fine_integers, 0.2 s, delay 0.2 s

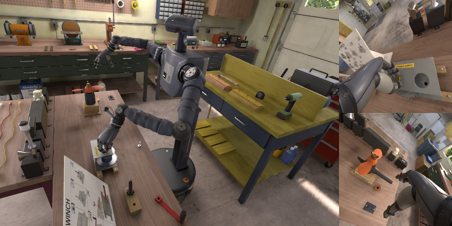R 446 -440 293, -1 0 -100, 100 -1 -1, 96, tips 15 -12 123, 21 106 124, 4 106 125, -13 107 122, -28 104 102. L 583 272 110, 0 0 -100, -87 -49 0, 12, tips 16 -31 124, 24 -58 125, 7 -57 125, -10 -43 56, -22 -42 51. Base. Camera 678 1021 821, -43 -73 -54, -89 45 11
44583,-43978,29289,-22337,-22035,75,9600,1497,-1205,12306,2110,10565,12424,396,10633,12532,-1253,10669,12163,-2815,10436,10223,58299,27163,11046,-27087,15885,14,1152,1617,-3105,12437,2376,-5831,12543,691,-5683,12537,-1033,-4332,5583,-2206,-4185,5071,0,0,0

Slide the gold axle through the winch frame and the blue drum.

44551,-43997,29293,-22337,-22035,72,9600,1492,-1200,12307,2112,10562,12425,393,10631,12533,-1256,10666,12164,-2816,10434,10224,57891,28763,13989,-26839,16309,36,1946,1637,-2633,12450,2402,-6311,12553,670,-6153,12564,-1069,-4282,5559,-2147,-4141,5102,-3,0,3
